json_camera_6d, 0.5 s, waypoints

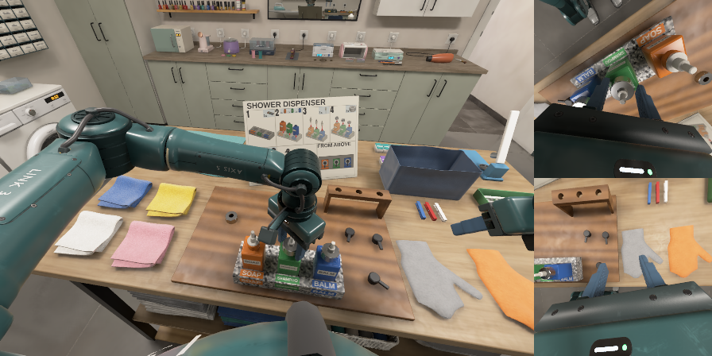R 380 91 400, 1 39 92, 100 -3 0, 55. L 53 149 490, 0 75 66, -62 -52 59, 46. Base. Camera 575, 0 -75 -66
{"right": {"position": [0.380, 0.091, 0.400], "rotation": [-0.026, -0.921, 0.388, 1.000, -0.026, 0.004], "gripper": 0.055}, "left": {"position": [0.053, 0.149, 0.490], "rotation": [-0.784, 0.407, -0.469, -0.621, -0.518, 0.589], "gripper": 0.046}, "base": [0.000, 0.000, 0.000]}

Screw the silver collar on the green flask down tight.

{"right": {"position": [0.381, 0.091, 0.400], "rotation": [-0.024, -0.922, 0.386, 1.000, -0.025, 0.002], "gripper": 0.055}, "left": {"position": [0.053, 0.149, 0.490], "rotation": [0.296, 0.627, -0.720, -0.955, 0.195, -0.222], "gripper": 0.046}, "base": [0.000, 0.000, 0.000]}
